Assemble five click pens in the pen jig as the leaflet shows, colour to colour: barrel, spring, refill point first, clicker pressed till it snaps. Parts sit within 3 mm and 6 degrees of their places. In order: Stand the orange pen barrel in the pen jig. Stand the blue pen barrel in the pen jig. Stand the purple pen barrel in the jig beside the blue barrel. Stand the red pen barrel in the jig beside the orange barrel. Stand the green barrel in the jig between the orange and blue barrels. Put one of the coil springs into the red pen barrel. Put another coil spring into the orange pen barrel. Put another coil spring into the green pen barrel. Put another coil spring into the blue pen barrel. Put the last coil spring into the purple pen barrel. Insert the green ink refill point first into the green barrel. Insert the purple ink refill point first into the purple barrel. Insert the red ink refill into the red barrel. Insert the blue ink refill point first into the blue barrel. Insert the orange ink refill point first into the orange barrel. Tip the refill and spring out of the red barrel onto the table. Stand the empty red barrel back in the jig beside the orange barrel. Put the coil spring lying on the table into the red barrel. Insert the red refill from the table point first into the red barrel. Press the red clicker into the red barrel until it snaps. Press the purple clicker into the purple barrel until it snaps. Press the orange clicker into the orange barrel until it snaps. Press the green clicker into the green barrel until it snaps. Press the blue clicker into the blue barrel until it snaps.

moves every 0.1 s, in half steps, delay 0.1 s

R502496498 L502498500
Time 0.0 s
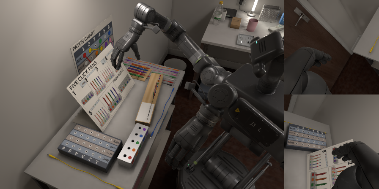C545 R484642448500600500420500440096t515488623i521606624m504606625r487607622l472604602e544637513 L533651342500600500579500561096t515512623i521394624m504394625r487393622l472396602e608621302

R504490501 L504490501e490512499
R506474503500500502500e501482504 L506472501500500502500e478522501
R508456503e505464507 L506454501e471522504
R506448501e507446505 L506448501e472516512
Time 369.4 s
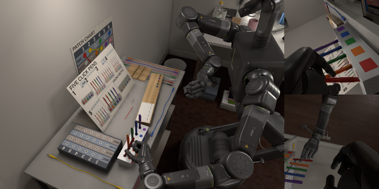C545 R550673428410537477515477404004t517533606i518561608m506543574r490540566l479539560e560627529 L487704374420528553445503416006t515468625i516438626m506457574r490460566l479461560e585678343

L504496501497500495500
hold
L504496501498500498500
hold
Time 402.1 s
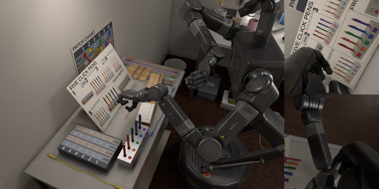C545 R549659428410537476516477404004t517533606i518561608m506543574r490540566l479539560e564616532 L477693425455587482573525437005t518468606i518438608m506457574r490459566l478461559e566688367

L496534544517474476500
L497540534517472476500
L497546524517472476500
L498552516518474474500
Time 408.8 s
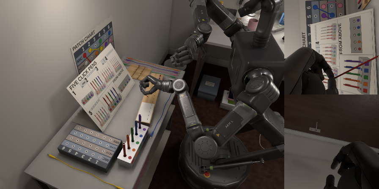C545 R531634436410536476516477404004t517533606i518561608m506543574r490540566l479539560e576602547 L498692455414548482535529411000t518461606i519448608m507456568r490459560l478460555e568695370

L536492515482524528500
L535492513480522528500
L536492515480524528500
L534492515480524528500
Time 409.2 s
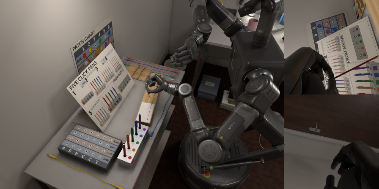C545 R531634436410536476516477404004t517533606i518561608m506543574r490540566l479539560e576602547 L504690458405529491515521403000t518461606i519448608m507456568r490459560l478460555e572695365

L535492513480524528500
L535492513480522528500
L533492513480522526500
L529500512483520522500
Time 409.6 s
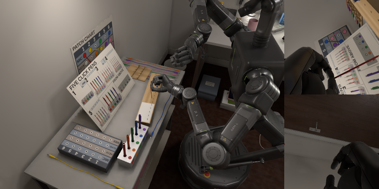C545 R531634436410536476516477404004t517533606i518561608m506543574r490540566l479539560e576602547 L511688461401510504497509400000t518461606i519448608m507456568r490459560l478460555e575693360

L523508509487516518500
L515522506492508511500
L506526503e510510497
L502518502
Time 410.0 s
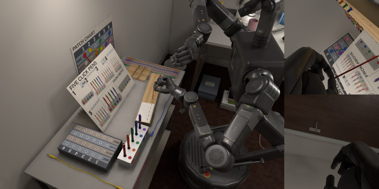C545 R531634436410536476516477404004t517533606i518561608m506543574r490540566l479539560e576602547 L515691462401500513487500401000t518461606i519448608m507456568r490459560l478460555e578692357

hold
hold
L502498502500502500500
hold
L502498500500500500500
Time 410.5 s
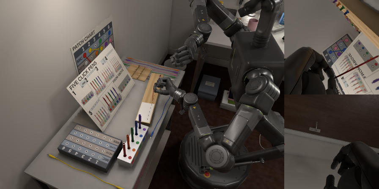C545 R531634436410536476516477404004t517533606i518561608m506543574r490540566l479539560e576602547 L514692462401500513487500401000t518461606i519448608m507456568r490459560l478460555e578693357

L502496500
hold
R503498505
hold
L502498502
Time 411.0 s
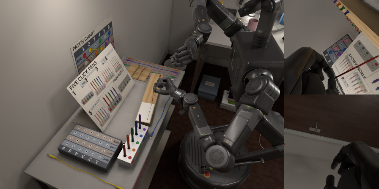C545 R531634436410536476516477404004t517533606i518561608m506543574r490540566l479539560e576602547 L514692462401500513487500401000t518461606i519448608m507456568r490459560l478460555e578693357

hold
hold
L502500502504500499500
L500502502508500497500
L500504502511500495500
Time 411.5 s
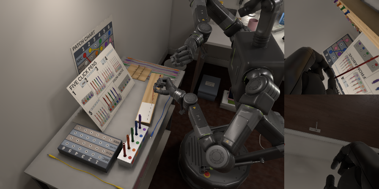C545 R531634436410536476516477404004t517533606i518561608m506543574r490540566l479539560e576602547 L514692462401501513487502401000t518461606i519448608m507456568r490459560l478460555e578693357

L500504502510500497500
L500500502506500499500
L502498502
hold
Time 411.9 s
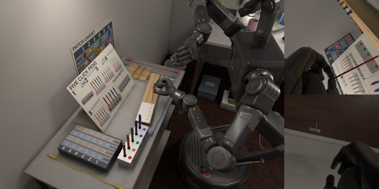C545 R531634436410536476516477404004t517533606i518561608m506543574r490540566l479539560e576603547 L514693463401502513487508401000t518461606i519448608m507456568r490459560l478460555e581696358

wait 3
L502500500
hold
L502504502
L504506503
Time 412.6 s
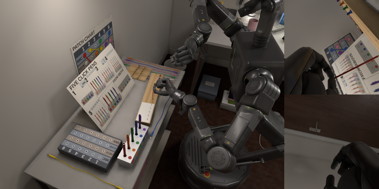C545 R531634436410536476516477404004t517533606i518561608m506543574r490540566l479539560e576603547 L514694462401502513487508401000t518461606i519448608m507456568r490459560l478460555e581696358

L504508503
L502508500
L502510502
L502512502
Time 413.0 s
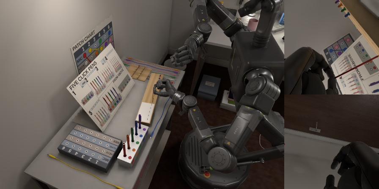C545 R531634436410536476516477404004t517533606i518561608m506543574r490540566l479539560e576603547 L514696462401502513487508401000t518461606i519448608m507456568r490459560l478460555e582698358

L502512502
L502512500
L502510500
L502508500
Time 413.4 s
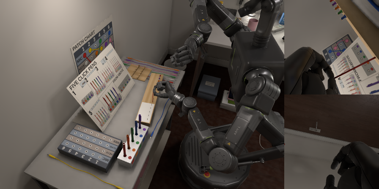C545 R531634436410536476516477404004t517533606i518561608m506543574r490540566l479539560e576602547 L514698463401502513487508401000t518461606i519448608m507456568r490459560l478460555e583699359

L502504502
hold
hold
hold
R497500504499502494500 L502500500t500499499i500501499
